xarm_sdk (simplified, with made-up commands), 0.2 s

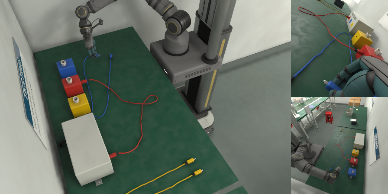R 492 -98 50, -18 9 -98, 43 90 0, 8, tips 12 29 104, 17 49 105, 3 50 105. Base. Camera 653 960 940, -25 -59 -77, -92 40 -1
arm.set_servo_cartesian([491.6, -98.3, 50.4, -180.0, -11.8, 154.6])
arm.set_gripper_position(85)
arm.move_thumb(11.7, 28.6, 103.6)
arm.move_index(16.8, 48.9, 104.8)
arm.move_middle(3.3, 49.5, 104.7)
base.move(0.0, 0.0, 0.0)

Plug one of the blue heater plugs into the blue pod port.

arm.set_servo_cartesian([498.0, -94.6, 51.6, -180.1, -12.5, 136.6])
arm.set_gripper_position(0)
arm.move_thumb(13.1, 42.5, 98.6)
arm.move_index(16.6, 39.0, 100.9)
arm.move_middle(3.6, 44.4, 102.5)
